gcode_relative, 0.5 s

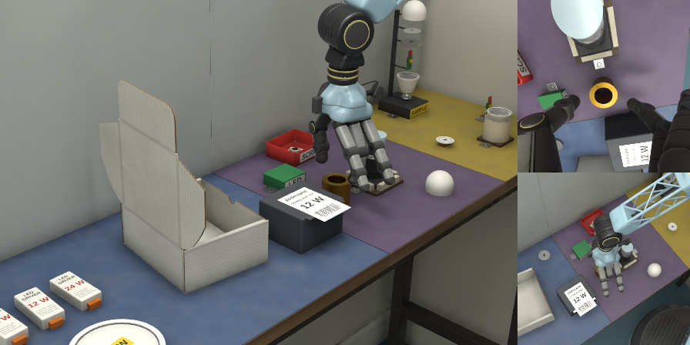R 579 36 84, 0 0 -100, -78 63 0, 83, tips 0 -54 176, 30 125 157, 0 52 178, -30 124 157. Camera 198 1558 820, 31 -85 -44, -94 -34 1

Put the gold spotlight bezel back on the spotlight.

G91 G1 X-0.6 Y-0.7 Z-21.1 A0.0 B0.0 C0.0 S68.0
M100 (thumb) 0.0 9.5 0.0
M100 (middle) 0.0 -9.1 0.0
